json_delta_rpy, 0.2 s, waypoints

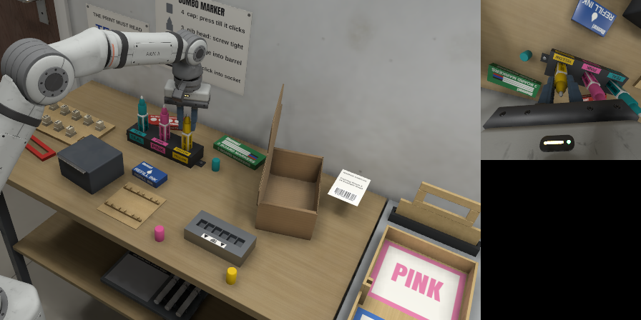R 627 -274 114, 2 0 -100, -18 98 0, 22. Base. Camera -329 -614 819, 77 15 -63, 26 -96 9

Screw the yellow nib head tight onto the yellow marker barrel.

{"arm": {"position": {"x": 0.2, "y": 0.1, "z": -0.3}, "rotation": {"roll": 0.0, "pitch": 0.0, "yaw": -15.0}, "grip": 0.15}}
